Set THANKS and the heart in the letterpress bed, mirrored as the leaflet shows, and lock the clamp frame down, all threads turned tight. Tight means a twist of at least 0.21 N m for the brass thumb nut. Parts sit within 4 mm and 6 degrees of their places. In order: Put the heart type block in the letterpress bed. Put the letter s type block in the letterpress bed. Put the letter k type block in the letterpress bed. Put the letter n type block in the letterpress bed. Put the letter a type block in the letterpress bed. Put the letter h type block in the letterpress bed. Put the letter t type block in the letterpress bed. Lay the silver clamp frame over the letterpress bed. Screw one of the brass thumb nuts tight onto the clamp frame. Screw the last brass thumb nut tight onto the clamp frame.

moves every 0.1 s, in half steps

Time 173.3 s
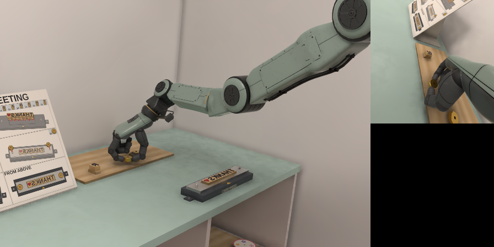C515 R462637643500600501403500475010t522534628i524575630m508552586r487549576e544563591

R507454491500498500500t501511496i502489495m500500496r500500497
R522464480500496500500i502489496m500500496r500500497
R541478466498492500500m500500496r500501497
R556490453498490498500m500500496r500501497
R563496444498488498500
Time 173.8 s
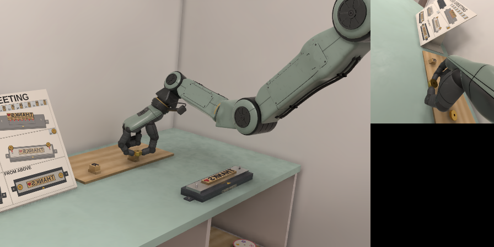C515 R472629635500600501405500469009t522535628i524575631m508552579r487550571e552576583

R569502438498486498500m500500497r500501497
R579502433498486500500
R586502426498484498500t501509496i502488494m500501498r500501498
R593502420498482498500
R601502413498480498500
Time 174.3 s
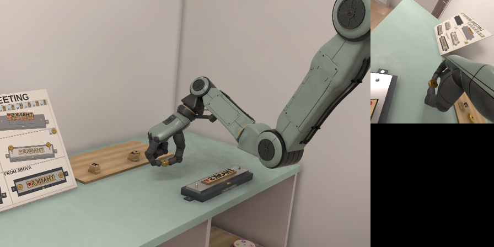C515 R492629617499600502410500457010t522535628i524575631m508553577r487551568e568592567

R603504413498480498500
R595502416498482498500
R578504431498486496500
R556506451498490496500
R532508471496492498500
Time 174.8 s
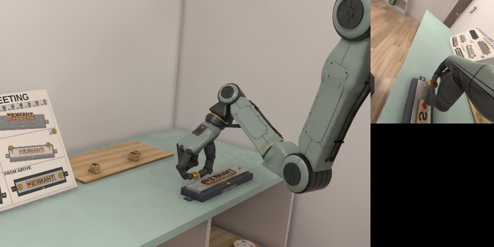C515 R516630596499600502417500444010t523535628i524575630m508553577r487551568e583601549

R513510489
R504510498
R502508500
R500504500500500498500
hold
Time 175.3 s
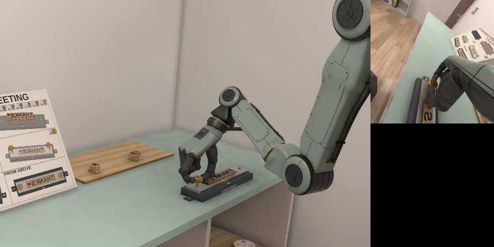C515 R517632595500600501418500443010t523535628i524575630m508553577r487551568e584602548

hold
R500500500
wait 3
R500500500
hold
R500502500
R498504500
R498506498
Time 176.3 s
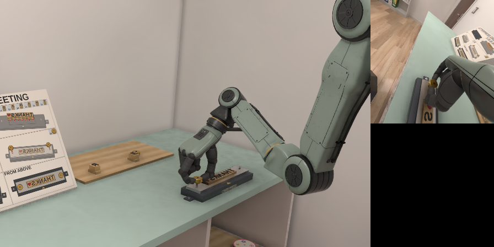C515 R517633595500600500418500443010t523535628i524575630m508553577r487551568e584602548

R500504500
R502504502
R502504502
R500506500
R500508500
